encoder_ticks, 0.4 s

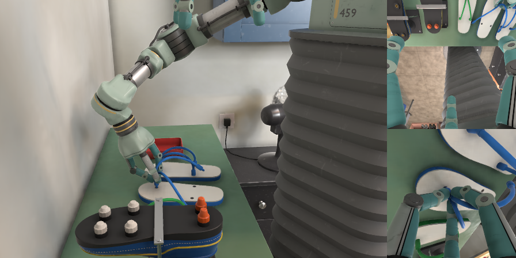R joints 50 47 -74 71 119 -100 -87, 412 -341 830, -36 20 -91, -65 64 40, 7, tips 0 -12 146, 10 2 146, -10 7 147. L joints 110 1 -90 85 -107 112 -43, 446 -81 1241, 0 0 -100, 0 -100 0, 142, tips 0 82 147, 71 -41 147, -71 -41 147. Torso joints 507. Base. Camera 774 336 1257, -55 -76 -36, -81 59 0
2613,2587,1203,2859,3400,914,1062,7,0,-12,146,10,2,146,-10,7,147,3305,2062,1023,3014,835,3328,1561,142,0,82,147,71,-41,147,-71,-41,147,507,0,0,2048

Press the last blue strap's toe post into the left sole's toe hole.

2604,2580,1206,2842,3392,923,1047,0,0,1,139,-10,-5,134,10,-6,133,3305,2061,1022,3012,835,3328,1560,142,0,82,147,71,-41,147,-71,-41,147,507,0,0,2048
